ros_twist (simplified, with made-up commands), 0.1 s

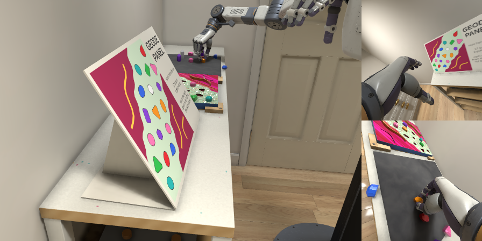R 201 -791 881, 3 1 -100, 96 26 3, 6, tips 15 31 124, 16 60 125, 6 43 71, -10 40 62, -21 39 56. L 382 22 1162, 34 0 -94, -94 -2 -34, 96, tips 15 12 123, 21 -106 124, 4 -106 125, -13 -107 122, -28 -104 102. Base. Camera 832 470 1257, -34 -82 -45, -93 37 2

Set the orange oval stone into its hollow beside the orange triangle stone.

right_twist: {linear: {x: 0.006, y: 0.014, z: 0.118}, angular: {x: 0.00, y: 0.00, z: 0.00}}
right_gripper: {position: 0.000}
right_thumb: {thumb_x: 0.000, thumb_y: 0.000, thumb_z: 0.000}
right_index: {index_x: 0.000, index_y: 0.000, index_z: 0.000}
right_middle: {middle_x: 0.000, middle_y: 0.001, middle_z: -0.014}
right_ring: {ring_x: 0.001, ring_y: -0.001, ring_z: -0.016}
right_little: {little_x: 0.000, little_y: 0.000, little_z: 0.000}
left_twist: {linear: {x: 0.000, y: 0.000, z: 0.000}, angular: {x: 0.00, y: 0.00, z: 0.00}}
left_gripper: {position: 0.096}
left_thumb: {thumb_x: 0.000, thumb_y: 0.000, thumb_z: 0.000}
left_index: {index_x: 0.000, index_y: 0.000, index_z: 0.000}
left_middle: {middle_x: 0.000, middle_y: 0.000, middle_z: 0.000}
left_ring: {ring_x: 0.000, ring_y: 0.000, ring_z: 0.000}
left_little: {little_x: 0.000, little_y: 0.000, little_z: 0.000}
cmd_vel: {linear: {x: 0.000, y: 0.000}, angular: {z: 0.00}}
